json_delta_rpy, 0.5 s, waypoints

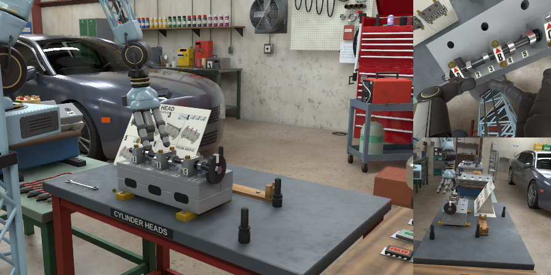R 400 -266 211, 7 -4 -100, -69 -72 -2, 23, tips 0 -24 158, 30 125 157, 0 22 160, -30 123 159. Camera -809 -1011 524, 89 39 -21, 40 -92 0

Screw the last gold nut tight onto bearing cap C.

{"arm": {"position": {"x": 10.1, "y": 52.2, "z": 3.4}, "rotation": {"roll": -3.3, "pitch": 5.0, "yaw": 42.8}, "thumb": {"thumb_x": 0.0, "thumb_y": 0.0, "thumb_z": -0.1}, "index": {"index_x": 0.0, "index_y": 0.1, "index_z": -0.2}, "middle": {"middle_x": 0.0, "middle_y": -0.1, "middle_z": -0.1}, "ring": {"ring_x": 0.0, "ring_y": 2.2, "ring_z": -1.6}}}
